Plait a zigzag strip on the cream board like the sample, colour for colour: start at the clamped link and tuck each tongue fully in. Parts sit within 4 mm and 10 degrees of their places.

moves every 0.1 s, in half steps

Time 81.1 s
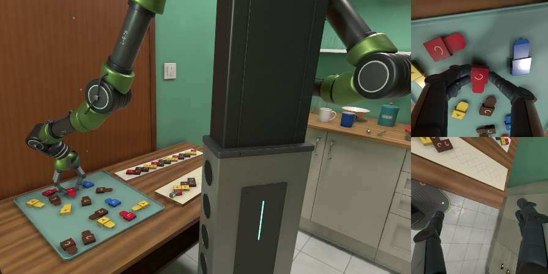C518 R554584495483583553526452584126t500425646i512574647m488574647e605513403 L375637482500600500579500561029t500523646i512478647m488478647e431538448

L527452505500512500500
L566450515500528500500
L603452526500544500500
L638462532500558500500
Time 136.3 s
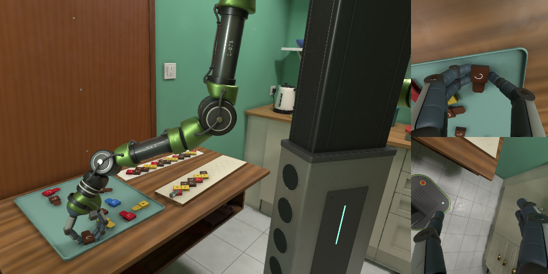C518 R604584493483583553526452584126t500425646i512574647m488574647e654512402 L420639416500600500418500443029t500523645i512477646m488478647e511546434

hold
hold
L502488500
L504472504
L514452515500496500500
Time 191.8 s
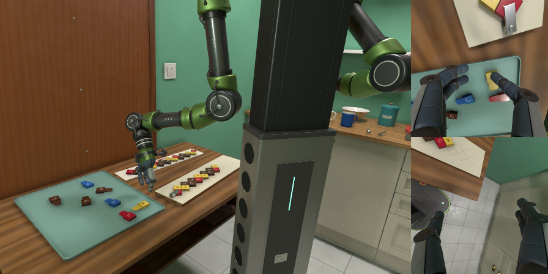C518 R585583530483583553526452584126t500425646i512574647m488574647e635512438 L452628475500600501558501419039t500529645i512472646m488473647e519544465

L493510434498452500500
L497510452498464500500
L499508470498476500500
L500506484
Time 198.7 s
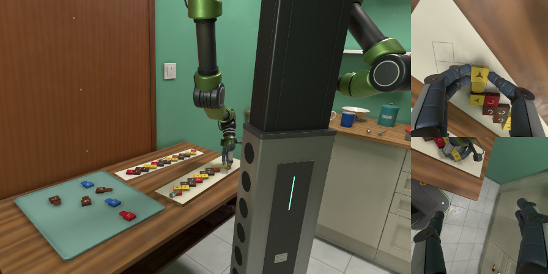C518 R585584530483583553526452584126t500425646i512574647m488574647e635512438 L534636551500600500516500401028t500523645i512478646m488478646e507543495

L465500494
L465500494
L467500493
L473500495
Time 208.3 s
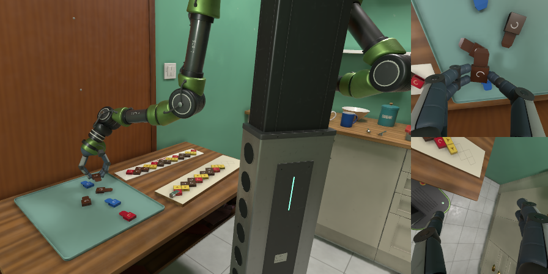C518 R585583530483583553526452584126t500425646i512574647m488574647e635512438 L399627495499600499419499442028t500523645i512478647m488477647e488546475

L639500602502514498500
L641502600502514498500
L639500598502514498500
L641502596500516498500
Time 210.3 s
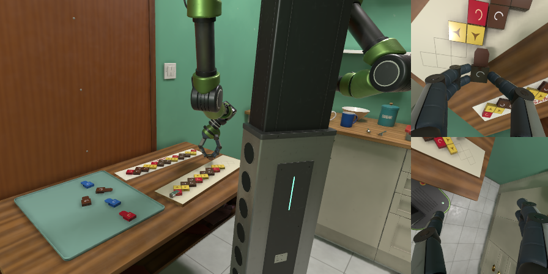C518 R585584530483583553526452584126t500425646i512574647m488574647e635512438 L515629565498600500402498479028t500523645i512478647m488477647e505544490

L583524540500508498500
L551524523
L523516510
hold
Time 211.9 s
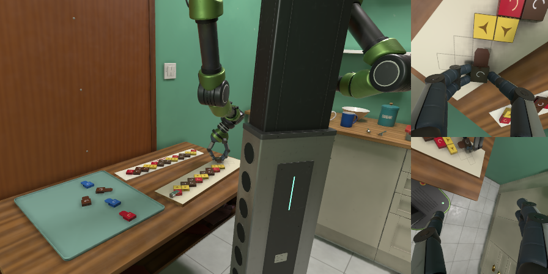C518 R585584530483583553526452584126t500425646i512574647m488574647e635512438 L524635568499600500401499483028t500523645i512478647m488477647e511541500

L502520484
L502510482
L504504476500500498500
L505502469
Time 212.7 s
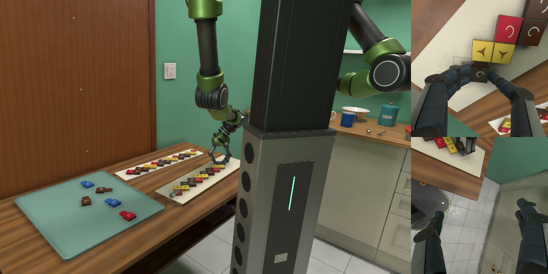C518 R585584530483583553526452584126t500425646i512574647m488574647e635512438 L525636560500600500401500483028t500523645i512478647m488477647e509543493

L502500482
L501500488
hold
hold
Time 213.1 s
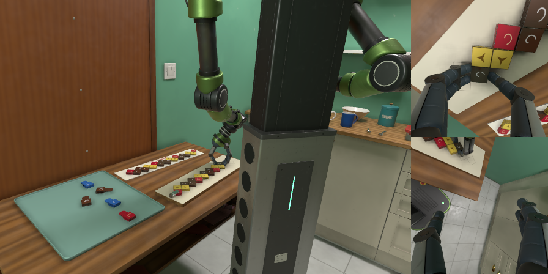C518 R585584530483583553526452584126t500425646i512574647m488574647e635512438 L526636558500600500401500483028t500523645i512478647m488477647e508543491

hold
Lt500496499i500504499m500504499
Lt500499500i500501500m500501500
Lt500501500i500499500m500499500
Lt500502500i500498500m500498500
Lt500503500i500496500m500496500
Lt500504500i500496500m500496500
Lt500504500i500496500
Lm500497500
L500498500t500503500i500497500
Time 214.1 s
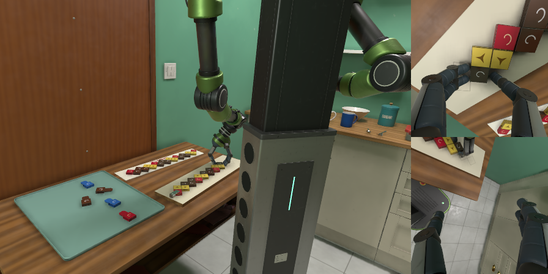C518 R585584530483583553526452584126t500425646i512574647m488574647e635512438 L526636558500600500401500483038t500528645i512473647m488473647e508543491

L500486500t500501500m500498500
L496472498m500499500
L475460491502498500500i500501500m500501500
L448456481i500501500m500501500
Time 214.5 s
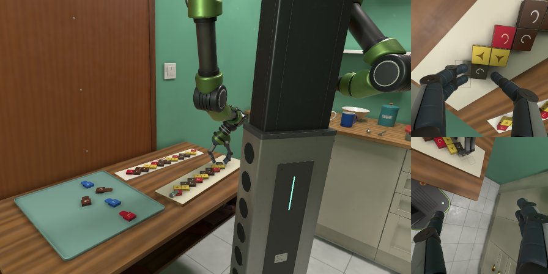C518 R585584530483583553526452584126t500425646i512574647m488574647e635512438 L525633558500600500402500483040t500529645i512472647m488472647e507544489

L406462463500494500500
L372470449500492500500
L347482435500490500500
L340490430500490502500
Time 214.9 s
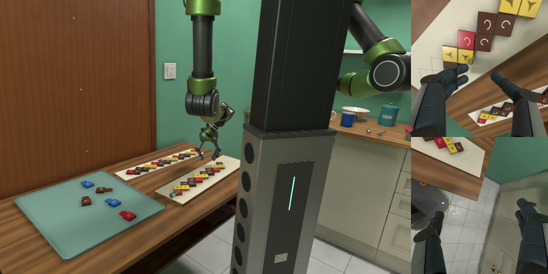C518 R585584530483583553526452584126t500425646i512574647m488574647e635512438 L507627551501600500402501479040t500529645i512472647m488472647e500546476

L340496426500490502500
L343498422500492502500
L351500419500492502500
L357500418500492502500
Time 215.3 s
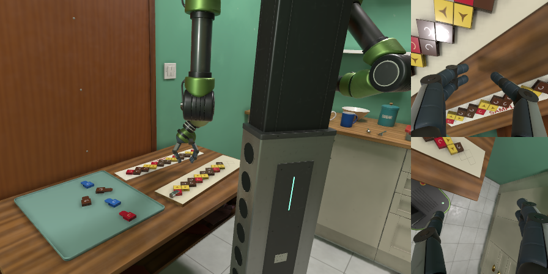C518 R585583530483583553526452584126t500425646i512574647m488574647e635512438 L481627538501600500403501474040t500529645i512472647m488473647e499546461

L367500419500492502500
L373500421500492502500
L381502422500492502500
L385502421500492504500
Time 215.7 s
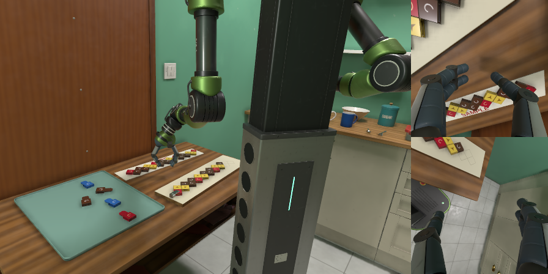C518 R585583530483583553526452584126t500425646i512574647m488574647e635512438 L460627525501600500405501469040t500529645i512472647m488473647e505544454

L389502421500494504500
L393500421498494504500
L395500418498494502500
L397500414498492502500
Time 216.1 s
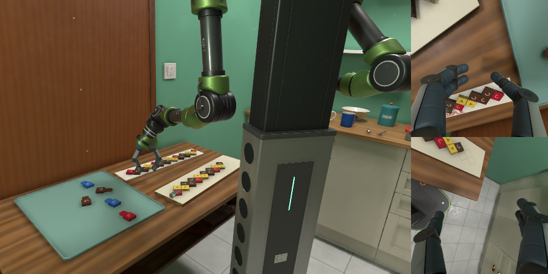C518 R585583530483583553526452584126t500425646i512574647m488574647e635512438 L444627514501600500406501466040t500529645i512472647m488473647e512544456

L394502410500492502500
L396502406500492502500
L391500401500492502500
L390500393498492502500
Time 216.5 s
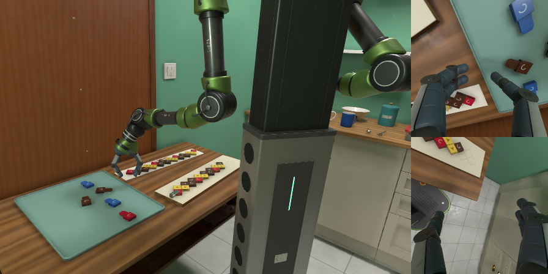C518 R585583530483583553526452584126t500425646i512574647m488574647e635512438 L425627497501600501408501462040t500529645i512472647m488473647e513545463

L387502383498492502500
L387504377498492502500
L395506380498492502500
L411508393498492502500
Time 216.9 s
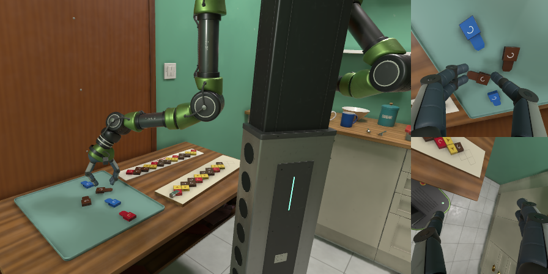C518 R585583530483583553526452584126t500425646i512574647m488574647e635512438 L408627477501600501410501457040t500529645i512472647m488473647e504546470

L431510417
L452510441
L472508465500498500500
hold
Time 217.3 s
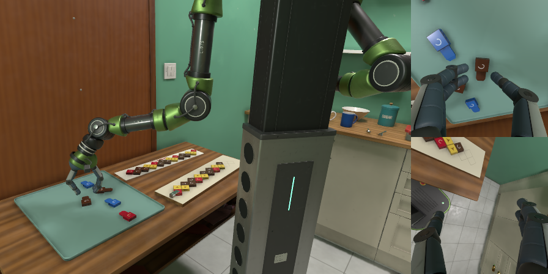C518 R585583530483583553526452584126t500425646i512574647m488574647e635512438 L398629466500600500411500455040t500529645i512472647m488473647e496546471

hold
hold
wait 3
L502500502
hold
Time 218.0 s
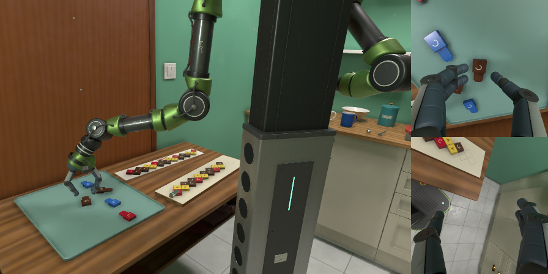C518 R585583530483583553526452584126t500425646i512574647m488574647e635512438 L398630465500600500411500455040t500529645i512472647m488473647e495546471

hold
hold
L502520502
L502540502
L500552502498500502500
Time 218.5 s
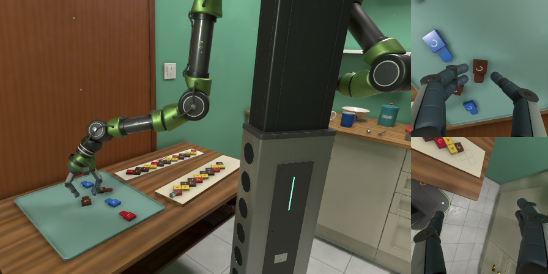C518 R585583530483583553526452584126t500425646i512574647m488574647e635512438 L398632465500600500411501455040t500529645i512472647m488473647e494546471

L500548500
L500536500t500496499i500503499m500503499
L500524500500500500500t500498500i500502500m500501500
Lt500497500i500502500m500502500
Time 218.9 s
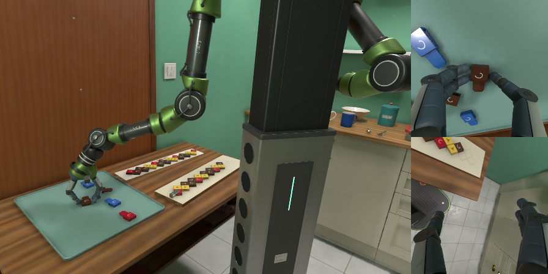C518 R585583530483583553526452584126t500425646i512574647m488574647e635512438 L398639465500600500411499455036t500527645i512474646m488474646e491546471

Lt500501500i500499500m500499500
Lt500501500i500500501m500500501
Lt500496500i500504500m500504500
hold
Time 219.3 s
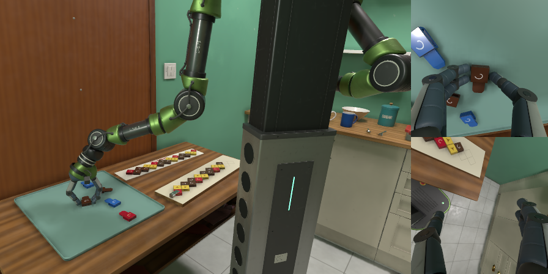C518 R585583530483583553526452584126t500425646i512574647m488574647e635512438 L398639465500600500411500455033t500525645i512475647m488475647e491546471

Li500505500m500505500
Lt500499500i500501500m500501500
Lt500497499i500503499m500503499
Lt500495499i500504499m500503499
Lt500494498i500505499m500504499
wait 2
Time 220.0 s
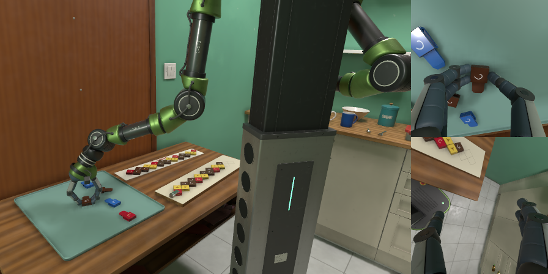C518 R585583530483583553526452584126t500425646i512574647m488574647e635512438 L398639465500600500411500455028t500523645i512477646m488477646e491546471

L502486502t500496499
L504472504500498500500m500504499
L516452514500494500500
L535444531500490500500
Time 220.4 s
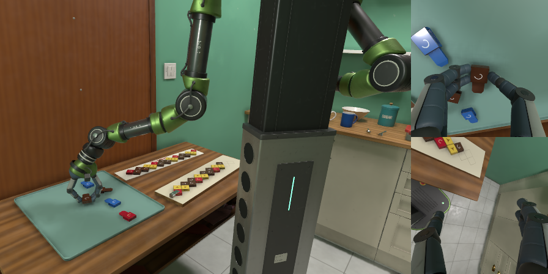C518 R585583530483583553526451584126t500425646i512574647m488574647e635512438 L398636466500600500411500454029t500523645i512477647m488477646e493546471

L566444560500482500500
L597452584500474500500
L617468601500468500500
L623482604500466500500
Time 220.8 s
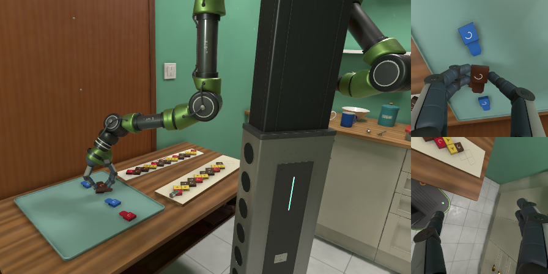C518 R585583530483583553526451584126t500425646i512574647m488574647e635512438 L411628478500600500418500443029t500523645i512477647m488477646e506546469

L621492600500466500500
L616498595502468500500
L614500589502470500500
L611500585502472500500
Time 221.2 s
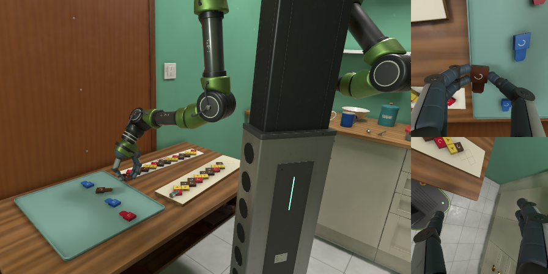C518 R585583530483583553526452584126t500425646i512574647m488574647e635512438 L431627494499600499430499429029t500523645i512477647m488477646e513545462

L611500581504472502500
L609500579504472502500
L611500579508472501500
L613498579510472501500
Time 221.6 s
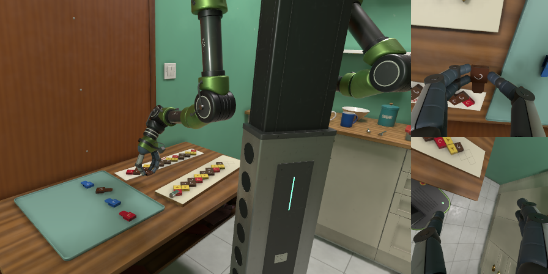C518 R585583530483583553526452584126t500425646i512574647m488574647e635512438 L449626507496600501442499419029t500523645i512477647m488477646e510544455

L619498580512472501500
L623498582516472500500
L631498583518470498500
L640498586519468494500
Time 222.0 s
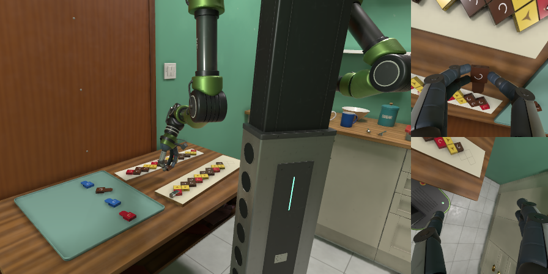C518 R585583530483583553526452584126t500425646i512574647m488574647e635512438 L468626520494599508456505411029t500523645i512477647m488477646e504544453

L646498588517468488500
L650498589514466484500
L652498587512466481500
L654500587508466479500
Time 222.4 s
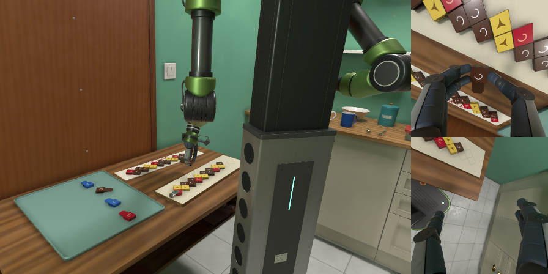C518 R585583530483583553526452584126t500425646i512574647m488574647e635512438 L492626534496599516474515405029t500523645i512477647m488477646e498545459

L655500585504466478500
L657500582498466480500
L657502580492466483500
L655506579487466487500
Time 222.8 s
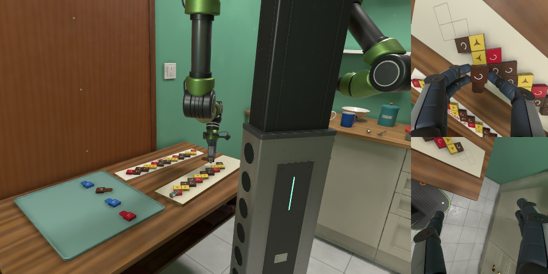C518 R585583530483583553526452584126t500425646i512574647m488574647e635512438 L517626548502599516494517402029t500523645i512477647m488477646e499546474

L642514572481468494500
L625520562476472498500
L597522546476478502500
L574522535480482502500
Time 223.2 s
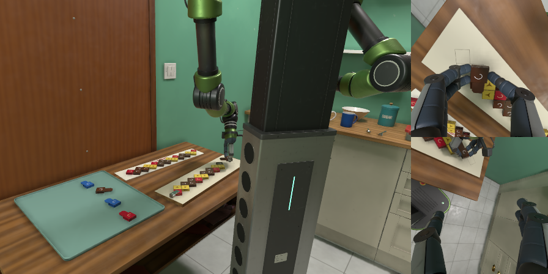C518 R585584530483583553526452584126t500425646i512574647m488574647e635512438 L538629558501600505510505401029t500523645i512477647m488477646e508542497

L548520521488488503500
L529518511494492501500
L513512505
hold
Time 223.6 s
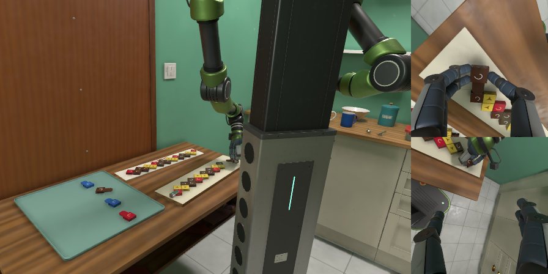C518 R585584530483583553526452584126t500425646i512574647m488574647e635512438 L545632561500600499516499401029t500523645i512477647m488477646e513538507

hold
L500500500
hold
hold
L494512499
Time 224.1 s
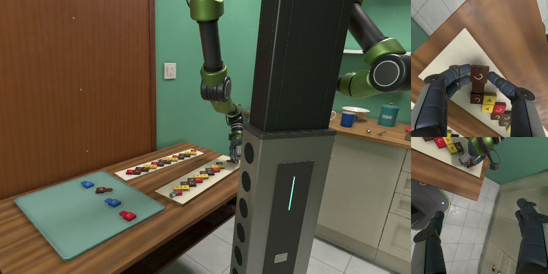C518 R585584530483583553526452584126t500425646i512574647m488574647e635512438 L545633561500600499516499401029t500523645i512477647m488477646e513538507

L490522497
L485524495
L483518496
L481510496
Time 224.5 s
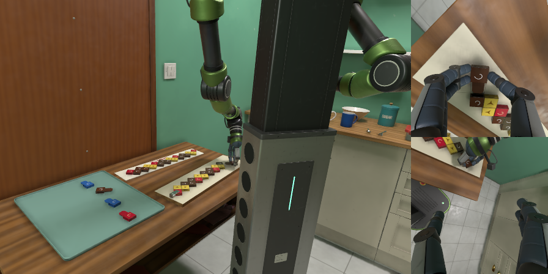C518 R585584530483583553526452584126t500425646i512574647m488574647e635512438 L543636561500600500516499401029t500523645i512477647m488477646e513537509

L475504495
L471502493
L465500492
L465500492
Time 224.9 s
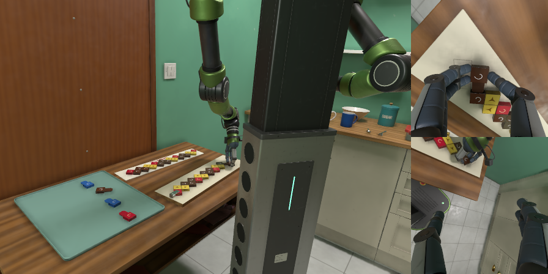C518 R585584530483583553526452584126t500425646i512574647m488574647e635512438 L539636560500600500516500401029t500523645i512477646m488477646e511538507

L465500494
L473500495
L479500496
hold
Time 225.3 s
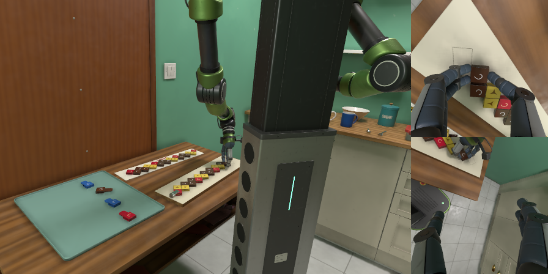C518 R585584530483583553526452584126t500425646i512574647m488574647e635512438 L535636559500600500516500401029t500523645i512477646m488477646e509539505

hold
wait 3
Lt500497499i500504499m500503499
Lt500499500i500501500m500501500
Lt500501500i500499500m500499500
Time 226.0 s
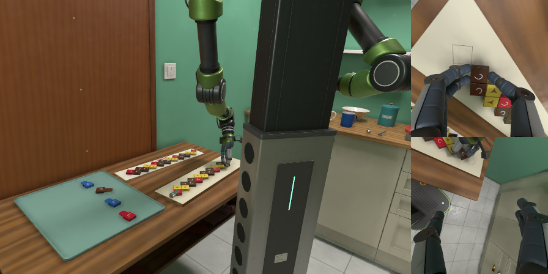C518 R585584530483583553526452584126t500425646i512574647m488574647e635512438 L534636559500600500516500401029t500523645i512478646m488477646e509540504

Lt500502500i500497500m500497500
Lt500503500i500496500m500496500
Li500496500
Lt500502500m500497500
Li500497500
L500496500m500498500
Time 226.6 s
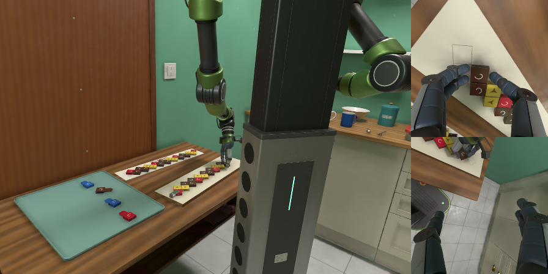C518 R585584530483583553526452584126t500425646i512574647m488574647e635512438 L534636559500600500516500401036t500527645i512474646m488474646e509540504

L500484500
L498472498502502500500
L489462491504502500500t500501500
L474462485508500497500
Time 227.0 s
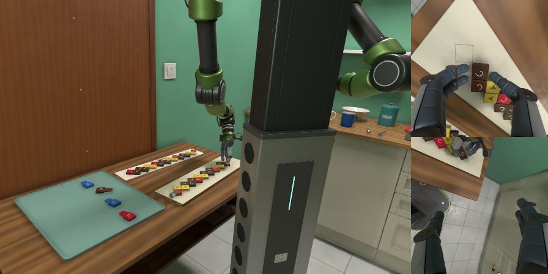C518 R585584530483583553526452584126t500425646i512574647m488574647e635512438 L534633559500600500515500401038t500527645i512473646m488472646e508541501

L451466471514500495500
L427468457521498494500
L399472440524498496500
L376476428524498500500
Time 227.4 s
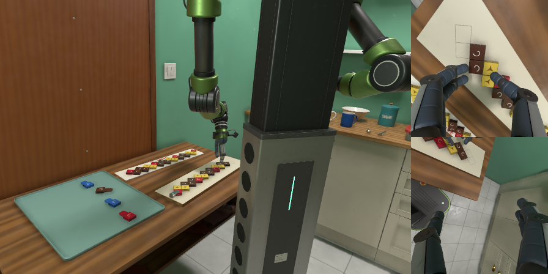C518 R585584530483583553526452584126t500425646i512574647m488574647e635512438 L524628554503599510516509402039t500528645i512472646m488472646e501545485

L359484420517498504500
L353492419511498507500
L351498417505498510500
L351500419501498512500
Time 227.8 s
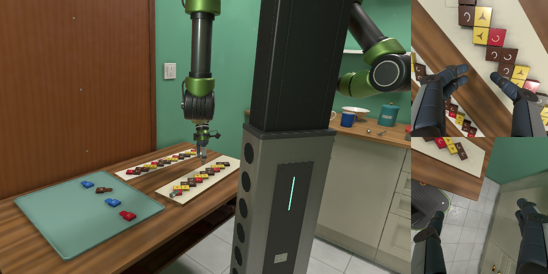C518 R585583530483583553526452584126t500425646i512574647m488574647e635512438 L500625541501598518517518403039t500528645i512472646m488472646e499546464

L351502419497498514500
L351502419496498517500
L353502419491496515500
L355502420489496513500
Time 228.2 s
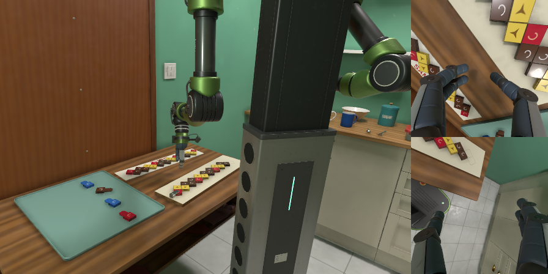C518 R585583530483583553526452584126t500425646i512574647m488574647e635512438 L476625527494598517517518403039t500528645i512472646m488472646e504545457

L355502422487496509500
L355504424484498506500
L352504425484498502500
L349506423484498498500
